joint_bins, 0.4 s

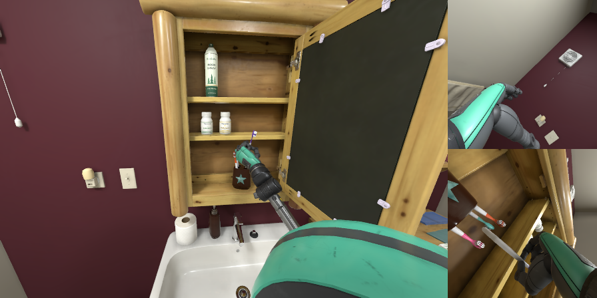R joints -16 30 47 124 -22 -12 -40, 368 -621 544, 26 -85 47, 89 39 22, 0, tips 19 35 106, 19 52 108, 6 45 62, -10 43 56, -22 42 50. L joints 34 24 28 109 66 -75 57, 519 330 581, 45 -89 -8, -89 -45 -8, 96, tips 15 12 123, 21 -106 124, 4 -106 125, -13 -107 122, -28 -104 102. Torso joints 419. Camera 62 -73 688, 61 -75 -26, -77 -63 0

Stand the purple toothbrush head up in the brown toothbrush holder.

118 148 131 107 143 143 137 0 128 128 128 128 128 128 128 128 128 128 128 128 128 128 128 128 128 128 128 128 128 128 255 128 128 128 128 128 128 128 128 128 128 128 128 128 128 128 128
